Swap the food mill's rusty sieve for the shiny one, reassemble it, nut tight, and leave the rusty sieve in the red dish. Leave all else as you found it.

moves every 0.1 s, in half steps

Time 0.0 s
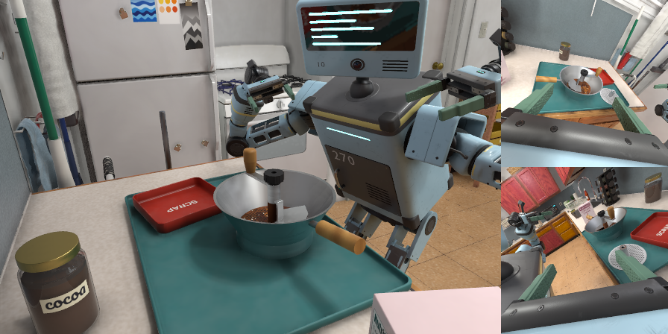C522 R521555515524527407405526484110e489610592 L586536415405532494491492599110e673584394

hold
R500494500e503490512 L501494502
R503480501e507470530 L503480501e497484499
R503464503499500503500e513450542 L503464503498500501500e498470501
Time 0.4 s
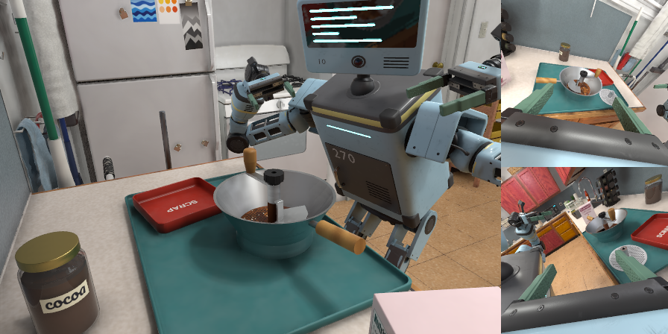C522 R521552515523527407405525484110e490607595 L586533415405532494491492599110e673582394

R503450503e516436543 L504450505499500503500e503456503
R503442503e515428537 L504440505499500503500e507444506
R503442501498500501500e515430533 L503442501e509442505
R503452501e517444527 L503454501e507452506
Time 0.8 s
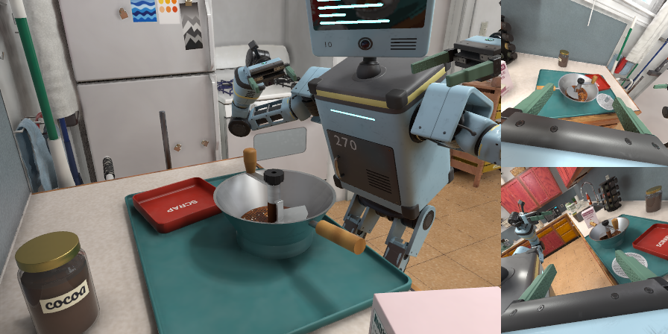C522 R522541516523527406404524483110e492591604 L587521416405530494491492599110e675570395

R501462502e518456520 L501464502e507462506
R500466500e522460519 L500466500e507464506
R499464498e524454522 L498464501e510460508
R497466499e525452526 L497466499e511460510
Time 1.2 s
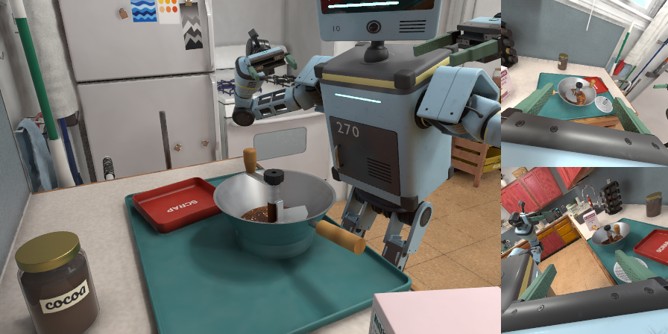C522 R522531516523526406404524483110e497581608 L587512416405530494491493599110e677561397

R495480498503500497500e530462526 L494480496501500497500e509470509
R493496494e527476525 L490498493503500497500e503486507
R493504494e514490516 L491506495
L494508496
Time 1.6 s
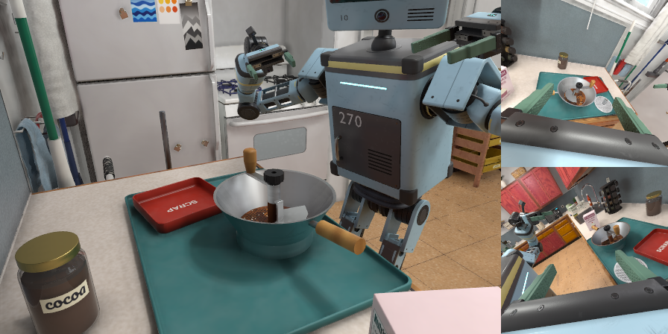C522 R521531515524527407405526483110e502576613 L585511415405532494491491599110e678557398

R501498502500500500500
L505492502498500501500
hold
B501502500
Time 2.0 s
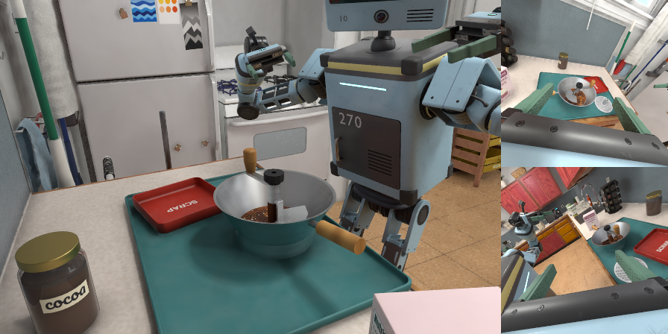C522 R521531515524527407405526483110e502576613 L586511415405532494491492599110e678557398

B502506500
B503512500
B505517500
B506522500
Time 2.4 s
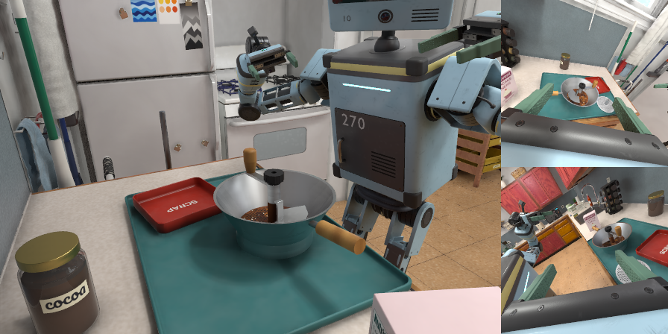C522 R523530509524527407405526483110e503576609 L587511409405532494491492599110e679557394

B507525500
B508529500
L500500500 B509532500
B510534500
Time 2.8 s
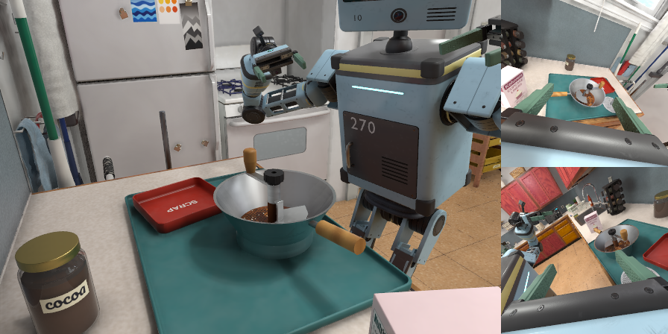C522 R527530497524527407405526483110e507576596 L591511396405532494491492599110e683557381

B511535499
B511536499
B510536500
B510535500
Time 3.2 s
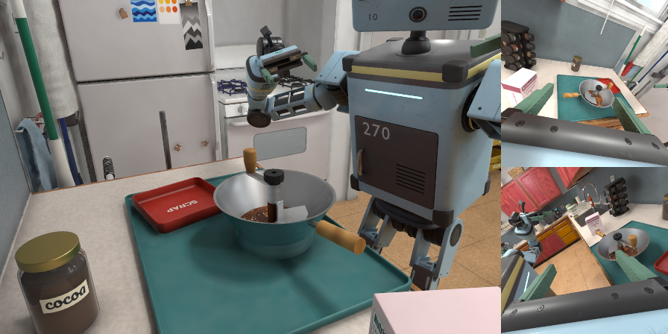C522 R532530480523527407405526484110e512576581 L596511380405532494491492599110e688557365

B509533500
B508531500
B508528500
B507524500
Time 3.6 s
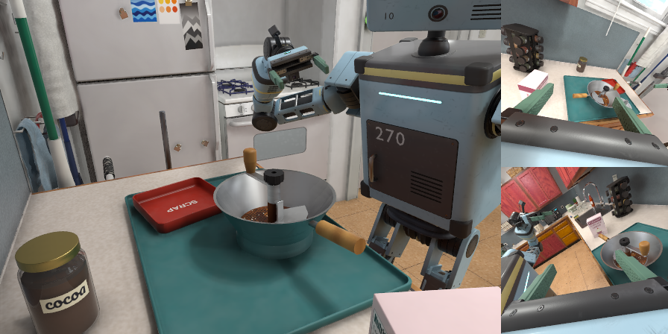C522 R536530467523527407405526484110e517576567 L601511367405532494491492599110e692557352

B506519500
B504514500
B503510500
hold
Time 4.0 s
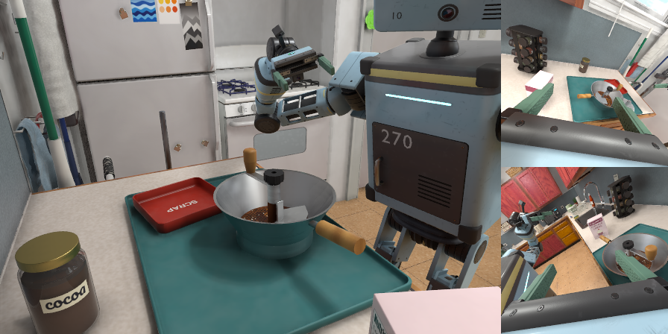C522 R538530462523527407405526484110e519576560 L602511361405532494491492599110e694557345

hold
hold
hold
hold
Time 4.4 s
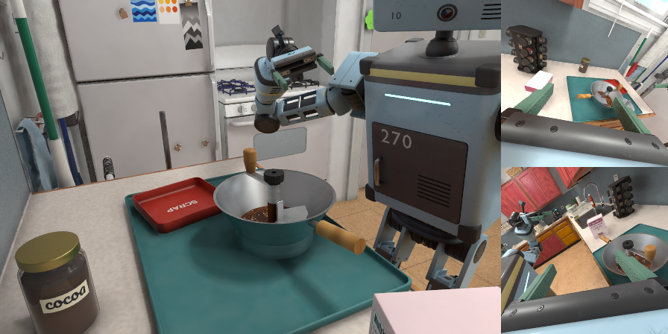C522 R538530462523527407405526484110e519576560 L602511362405532494491492599110e694557345

hold
hold
hold
R492506488510508489460 L490516502495506503460
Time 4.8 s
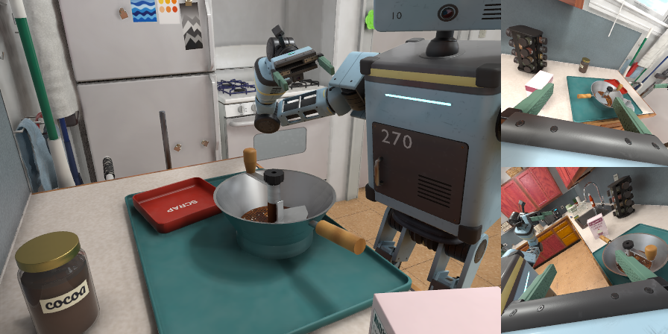C522 R538531462523528407405527484110e519576560 L602511362405532494492492599110e694557345

R486512474521518479460 L480536500487514506460
R477520455535528466460e468444469 L468560497481522511460
R472526445545536455464e459438440 L459576497475528514472
R469528442550542450500e458438418 L452584500470530512500
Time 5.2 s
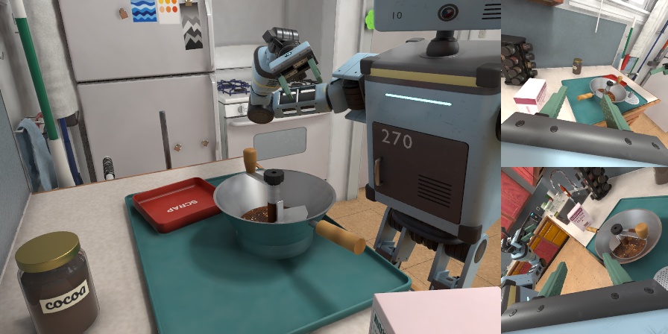C522 R534535453514546412413549511067e512565553 L596523361403525505507506600063e685577346

R469528444550544450500 L447584505467530509500
R471528443548548451500 L443582511463528506500
R471528443547552454500 L440580513459526501500
R471528443547556458500 L437578516454524497500
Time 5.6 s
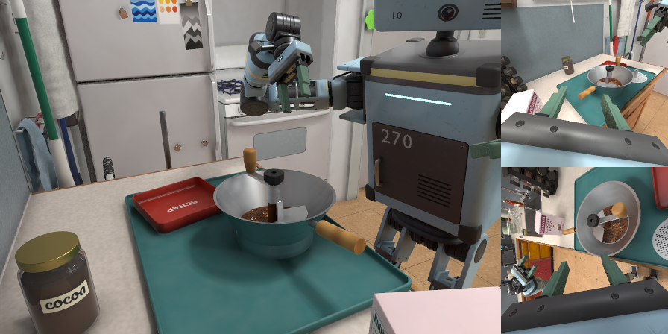C522 R526542439507575434453561564060e506553533 L581544363406527520529537588063e678593352

R469528442545560464500 L431576519451520494500
R469526442543564469500 L430570519447518491500
R471526443542566472500e510436416 L431566519448516489500
R472524445541568479500e518418425 L431562519448514489500
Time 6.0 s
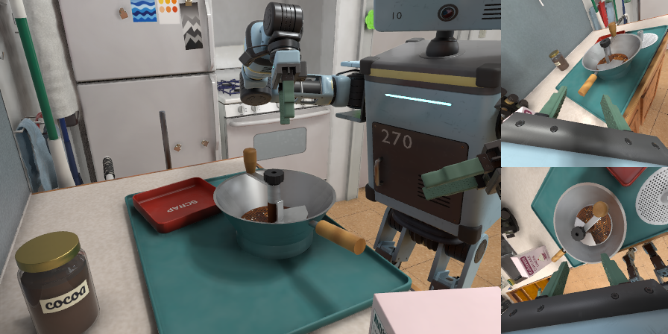C522 R520548426500592462504538592060e507540513 L566559367411542520544563564063e671591349

R471524447543570482500e528414423 L431562519448512489500
R474522448542570485500e541412417 L433560518448512489500
R475522450538568487500e550426413 L437556516451512490500
R481514460531554490500e550448422 L449542513461510492500
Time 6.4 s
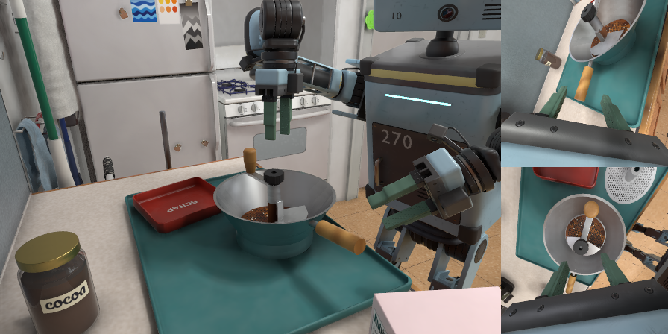C522 R514553417498599490549510587060e516522495 L553571370416553511554576536063e657590347

R487510471521538493500e540470439 L464530508472506493500
R493506485509520496500 L484516503
R500502496 L496504502496500500500
L500498500
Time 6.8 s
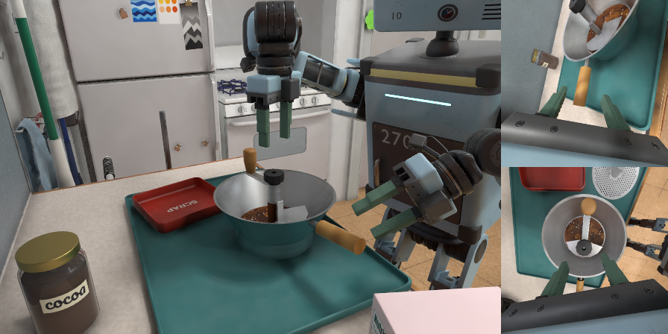C522 R512554413500600500564500577060e521519487 L548575371418557506557578525063e652590348

hold
R500502500500500500494 L497500499
R497508499500508500500 L485508496
R498514501500518500500 L473516495
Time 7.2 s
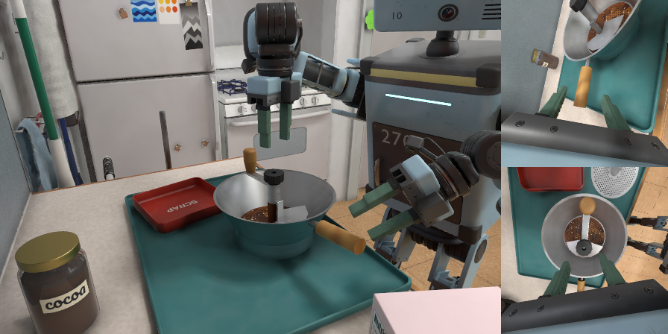C522 R513555413500600500567500574054e521519487 L546576370418557506557578525063e651590348

R498522501500528500500 L467520495
R498526501500534500500 L463522497
R498528501500536500500 L465524501
R498528501500534500500 L468522502
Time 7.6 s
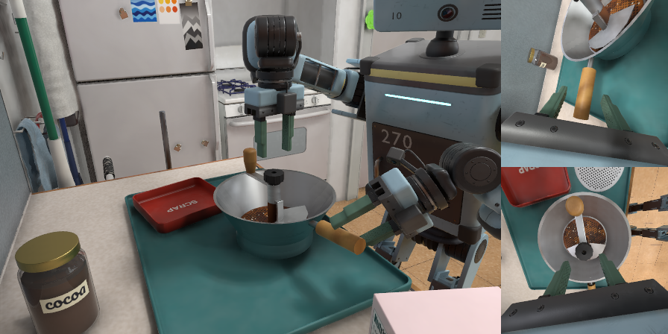C522 R512560413500600500582500558054e520521488 L539581370418557506557578525063e646592350

R498528501500536500500 L473520504
R500526500500534500500 L478516504
R500524500500530500500 L487508501
R500520500499524498500
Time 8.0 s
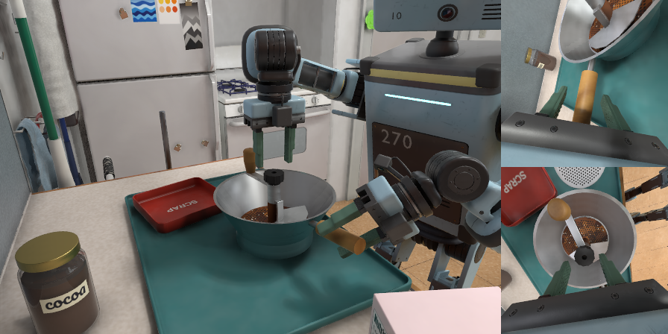C522 R512566413500600500594500533054e518523488 L534584370418557506557578525063e643594352

R500510500499514498500
hold
R500500500
hold
L500502500500500500460
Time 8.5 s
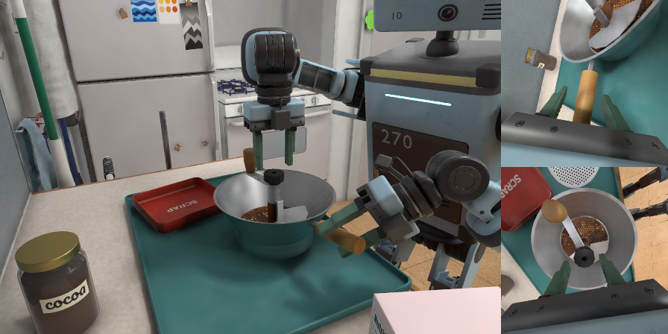C522 R512567413500600500596500529054e518524489 L534584370418557506557579525063e643594352

R500506500 L500500500500500500460
R500512500 L500500500500500500460
R500518500 L500500500500500500460
R500520500 L500500500500500500470
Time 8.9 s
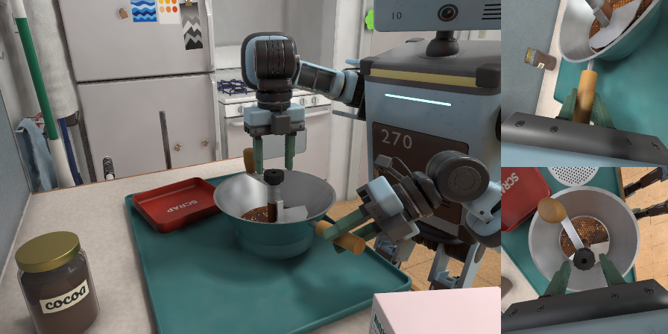C522 R512570413500600500596500530054e518525489 L534584370418557506557578525027e643594352

R500520500
R500518500
R500518500
R498516501
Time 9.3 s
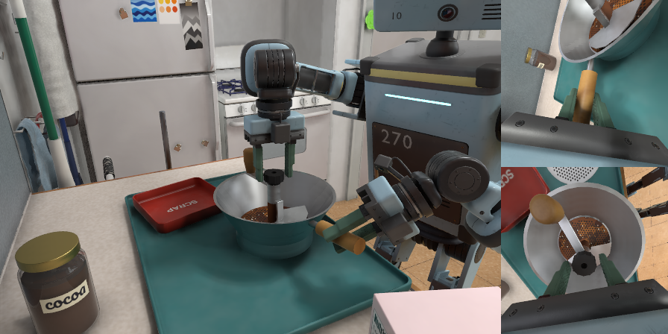C522 R512574413501600500596499530054e517527489 L534584370418557506557578525027e643594352

hold
R500502500
hold
hold
R500500500500498500460
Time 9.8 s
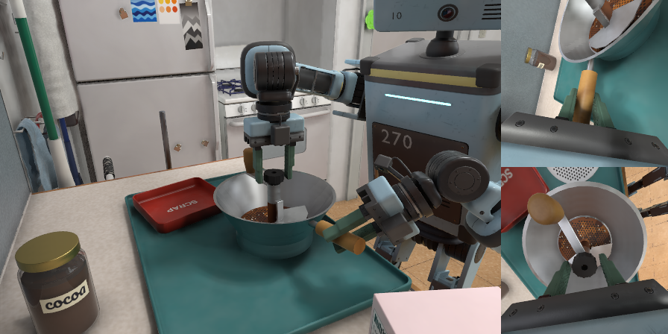C522 R512575413500600500595500530054e516527489 L534584370418557506557578525027e643594352

R500500500500490500460
R500500500501452502460
R500500500501412502461
R500500500501394502500
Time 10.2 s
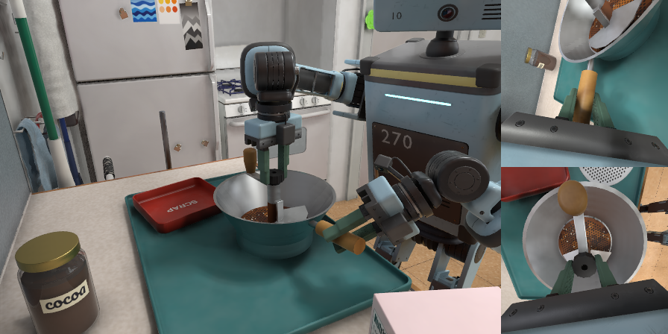C522 R512575413500600500573500568038e516528489 L534584370418557506557578525027e643594352

R500500500501390502500
R500500500501388502500
R500500500501388502500
R500500500501388502500
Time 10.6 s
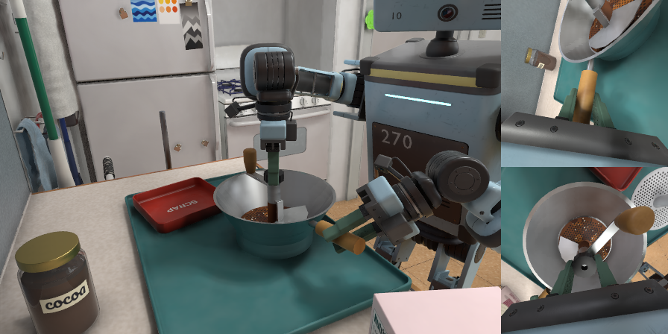C522 R512575413501600500498500600038e516530489 L534584370418557506557578525027e643594352

R500500500501388502500
R500500500501390502500
R500500500499390503500
R500500500499390503500
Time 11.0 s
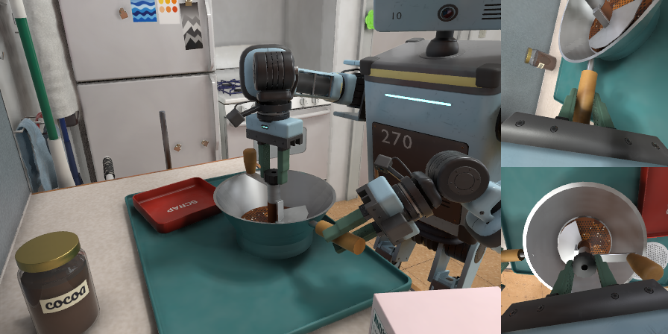C522 R512575413501600500424501565038e516532489 L534584370418557506557578525027e643594352

R500500500501390502500
R500500500501390502500
R498500501499390503500
R498500501500388504500
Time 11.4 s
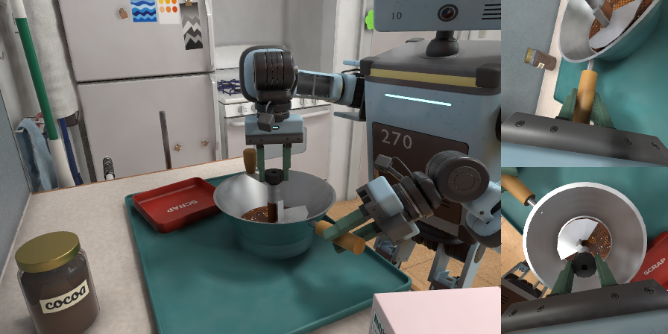C522 R512575413501600500400501498038e516533488 L534584370418557506557578525027e643594352

R498500501500390504500
R498500501499390503500
R498500501499390503500
R498500501499390503500
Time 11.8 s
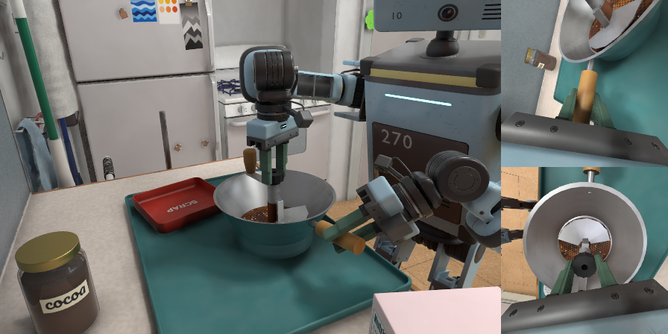C522 R512575413501600501442501418038e516534488 L534584370418557506557578525027e643594352

R498500501497390503500
R498500501497388503500
R498500501499390503500
R498500501499390503500
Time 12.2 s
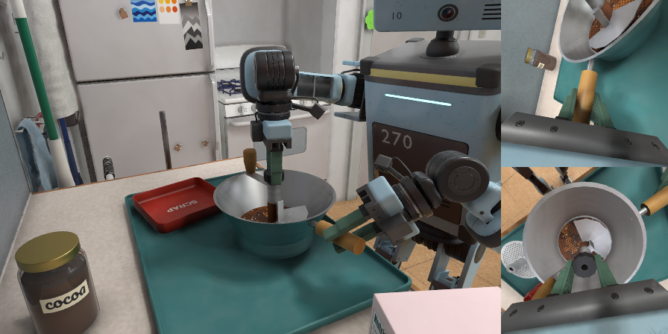C522 R512575413501600501522501402038e515535488 L534584370418557506557578525027e643594352

R498500501499390503500
R498500501498388501500
R497500499498390501500
R497500499499390503500
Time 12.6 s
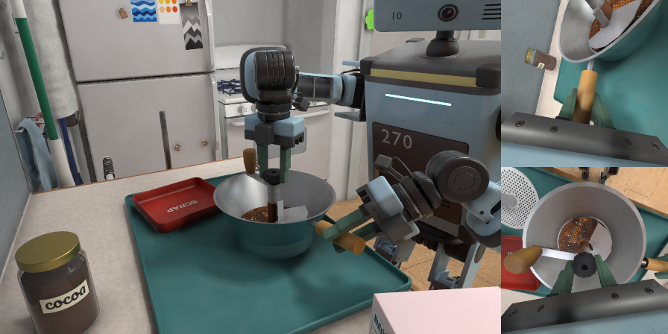C522 R512574413500600500587500451038e515536488 L534584370418557506557578525027e643594352

R499500498499398503500
R500500500498436501500
R500500500498476501500
hold
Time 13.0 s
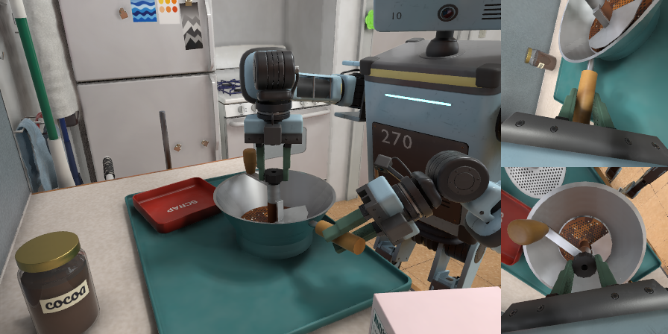C522 R512574413501600500599499488038e515536488 L534584370418557506557578525027e643594352

hold
R500500500498510501510
R500500500498528501500
R500500500500562500500
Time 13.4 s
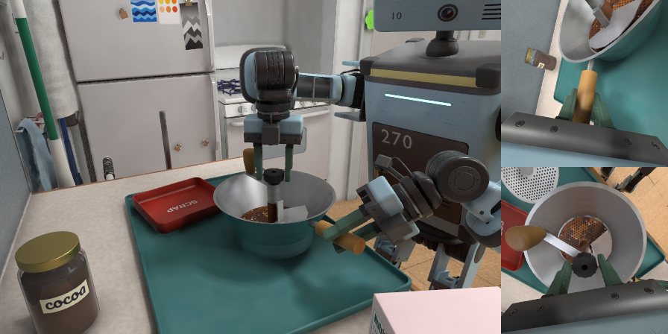C522 R512575413500600500596500473048e515536488 L534584370418557506557578525027e643594352

R499500498500594500500
R499498498500606500500e503488501
R500498500498610501500
R501498502497612499500
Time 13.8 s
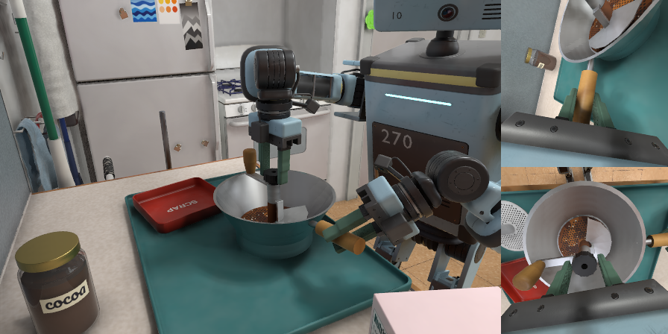C522 R512574413500600500547500412048e515534488 L534584370418557506557578525027e643594352

R500502500499612498500
R500502500499610498500
R502500499499610498500
R500500500499610498500
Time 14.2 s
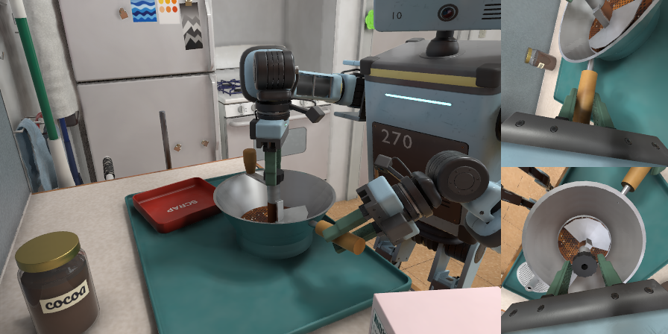C522 R512574413500600500476500403048e515534488 L534584370418557506557578525027e643594352

R500500500500610500500
R500500500500612500500
R502500499498610501500
R500500500497610499500
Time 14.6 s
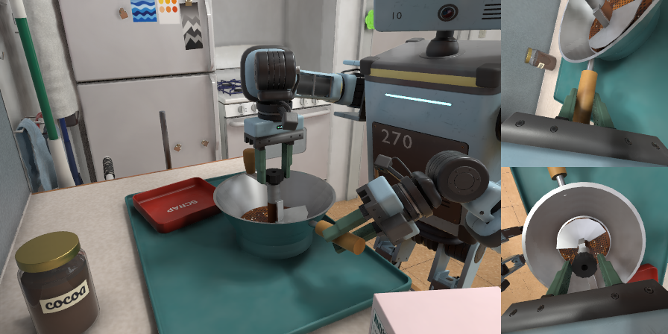C522 R512575413500600500407500462048e516533488 L534584370418557506557578525027e643594352

R500498500499610498500
R500500500499610498500
R500500500500610500500
R501500502500610500500
